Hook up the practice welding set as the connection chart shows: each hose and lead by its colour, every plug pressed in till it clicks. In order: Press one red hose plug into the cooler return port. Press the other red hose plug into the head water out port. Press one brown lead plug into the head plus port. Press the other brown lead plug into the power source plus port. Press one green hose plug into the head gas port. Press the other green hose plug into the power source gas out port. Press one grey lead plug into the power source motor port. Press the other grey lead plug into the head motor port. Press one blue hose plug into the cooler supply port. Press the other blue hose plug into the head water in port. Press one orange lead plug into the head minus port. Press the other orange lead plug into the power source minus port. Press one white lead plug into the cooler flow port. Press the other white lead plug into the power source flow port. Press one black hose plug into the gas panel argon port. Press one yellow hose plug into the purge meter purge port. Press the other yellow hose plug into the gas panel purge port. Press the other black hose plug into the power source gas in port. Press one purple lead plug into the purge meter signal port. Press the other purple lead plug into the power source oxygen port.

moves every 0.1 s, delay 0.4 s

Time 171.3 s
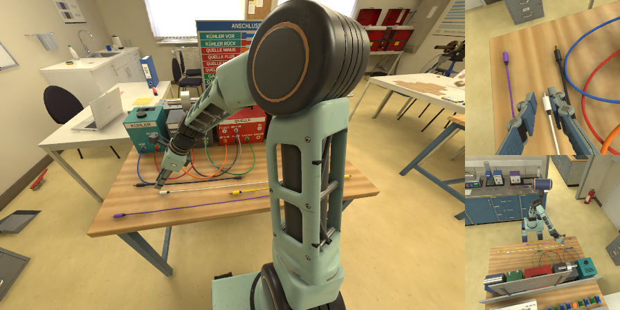C541 R432619345444582491485500599024e521511298 E491541

R500511500
R499508500
R500504500
R500501500
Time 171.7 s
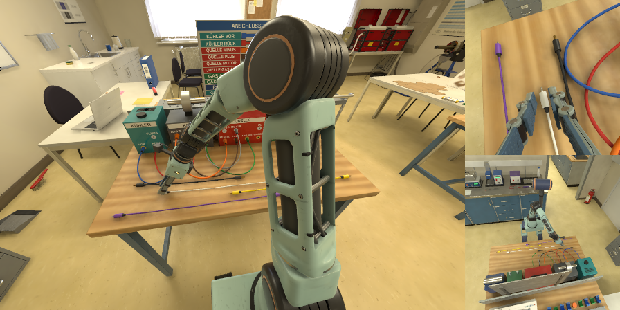C541 R433629345444582492486500599024e520514303 E491541

hold
hold
R500500500500500500476
hold
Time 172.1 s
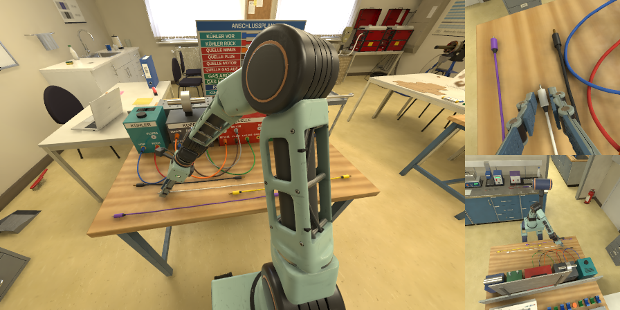C541 R433632345444582492486500599024e520515306 E491541

hold
hold
hold
hold
